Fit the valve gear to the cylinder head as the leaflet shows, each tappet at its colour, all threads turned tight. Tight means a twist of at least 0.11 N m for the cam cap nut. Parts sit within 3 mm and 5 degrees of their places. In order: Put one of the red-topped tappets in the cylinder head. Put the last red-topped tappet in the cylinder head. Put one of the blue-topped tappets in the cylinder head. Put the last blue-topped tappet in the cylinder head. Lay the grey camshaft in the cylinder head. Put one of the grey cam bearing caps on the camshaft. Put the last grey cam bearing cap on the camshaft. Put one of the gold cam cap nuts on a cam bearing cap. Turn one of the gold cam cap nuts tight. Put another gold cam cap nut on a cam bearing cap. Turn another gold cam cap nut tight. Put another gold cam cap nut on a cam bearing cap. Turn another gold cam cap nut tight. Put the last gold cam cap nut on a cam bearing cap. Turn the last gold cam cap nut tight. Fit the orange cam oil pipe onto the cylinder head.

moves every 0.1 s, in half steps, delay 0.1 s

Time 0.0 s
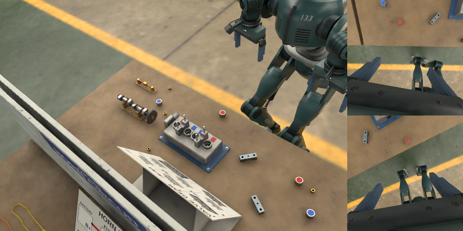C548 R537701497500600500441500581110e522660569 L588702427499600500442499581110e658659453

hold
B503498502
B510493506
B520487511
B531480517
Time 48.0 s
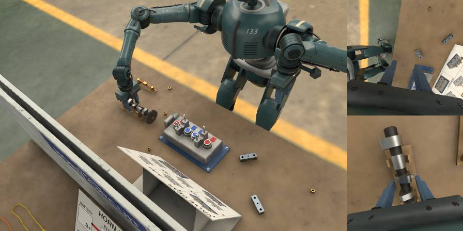C548 R404776510500600499567500574048e426699579 L558709441500600499432500426040e626687444

R500500500501500502460
R500500500500500500460
R500500500500500500464
hold
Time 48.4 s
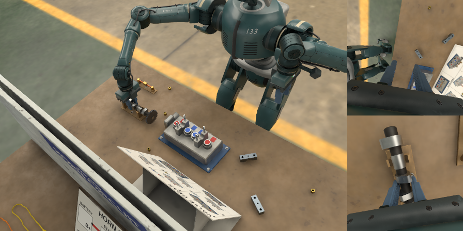C548 R404776510500600500567500574023e426699579 L558709441500600499432500426040e626687444

hold
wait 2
R500498500499500498500
R500492500496500495500
R500486497491500491500
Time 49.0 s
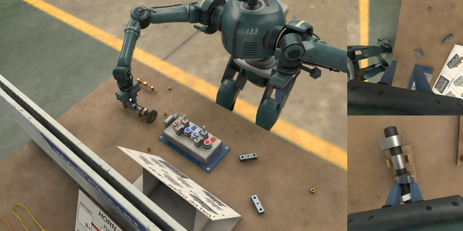C548 R404776510500600500567500574021e426699579 L558709441500600499432500426040e626687444

R500480497489500488500
R500472497489500488500
R502470499490500490500
R503470498492500493500
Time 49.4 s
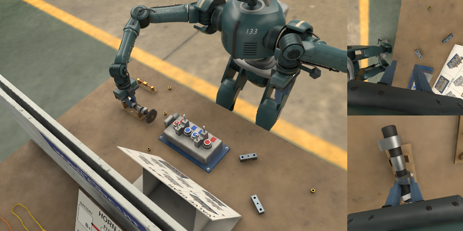C548 R404774510507600494567500575021e426700581 L558709441500600499432500426040e626687444

R502464499495500496500
R502470499
R502482499
hold
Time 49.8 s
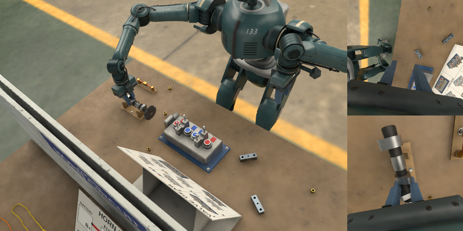C548 R404769510509599492567500575021e426699583 L558709441500600499432500426040e626687444

R500492500
hold
R500492500498500497500
R502490499
R503478500
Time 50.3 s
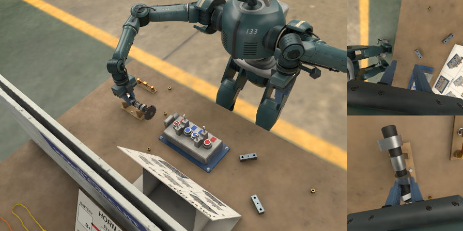C548 R404769510509599491567500575021e426699583 L558709441500600499432500426040e626687444

R503460500e502478503
R500438500
R505422496
R518412487
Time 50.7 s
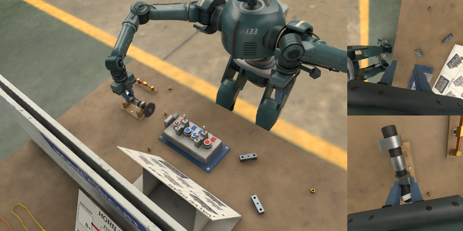C548 R404763510510599491567500575021e426695583 L558709441500600499432500426040e626687444

R536410474
R554422458
R565438447
R572456442
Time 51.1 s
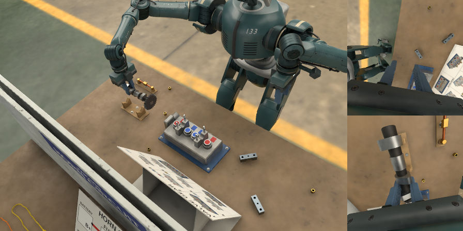C548 R411746505510599491567500574021e428689581 L558709441500600499432500426040e626687444

R577466439e513474451 L500500500
R578474438499500498500e515476447
R578480438e517480445
R578486438
